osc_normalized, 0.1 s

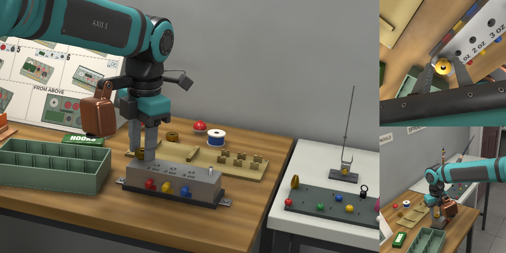R 606 107 74, 0 0 -100, -21 -98 0, 40. Camera -188 -631 581, 73 57 -39, 64 -77 6

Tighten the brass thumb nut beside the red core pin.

[0.000, 0.000, 0.000, 0.001, 0.000, 0.018, 0.55]
